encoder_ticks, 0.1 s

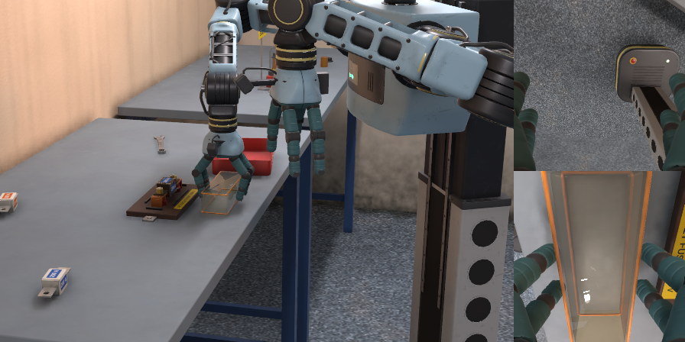R joints 100 46 -122 123 82 -66 104, 368 -153 881, 0 0 -100, 89 -45 0, 64, tips 19 -40 131, 19 40 131, -19 40 131, -19 -40 131. L joints 103 86 -81 121 -78 108 -53, 362 360 1106, 0 0 -100, 0 -100 0, 112, tips 19 66 131, 19 -66 131, -19 -66 131, -19 66 131. Torso joints 723. Base. Camera 710 1543 1466, -23 -93 -30, -97 24 0
3184,2566,659,3450,2977,1302,3235,64,19,-40,131,19,40,131,-19,40,131,-19,-40,131,3216,3031,1131,3425,1165,3280,1441,112,19,66,131,19,-66,131,-19,-66,131,-19,66,131,723,0,0,2048

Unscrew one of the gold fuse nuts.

3203,2575,672,3462,2998,1285,3230,64,19,-40,131,19,40,131,-19,41,131,-19,-41,131,3216,3031,1131,3425,1165,3280,1441,112,19,66,131,19,-66,131,-19,-66,131,-19,66,131,723,0,0,2048
